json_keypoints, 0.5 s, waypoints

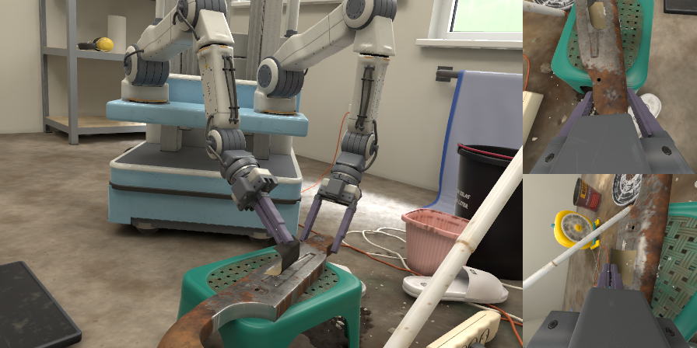R 795 201 223, 66 52 -54, -27 -51 -82, 2. L 645 289 163, 47 -33 -82, -55 -83 2, 63. Camera 1496 141 512, -97 1 -24, -1 100 9
{"right": {"points": [716.4, 138.1, 288.2, 798.4, 206.1, 231.9, 792.6, 195.1, 214.3]}, "left": {"points": [588.5, 328.2, 261.4, 622.1, 254.5, 163.7, 667.7, 323.5, 162.3]}}

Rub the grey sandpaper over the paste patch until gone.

{"right": {"points": [720.3, 145.9, 257.5, 802.7, 214.5, 202.3, 796.2, 202.5, 182.9]}, "left": {"points": [588.9, 327.6, 260.2, 623.7, 256.2, 162.0, 667.5, 321.8, 161.6]}}
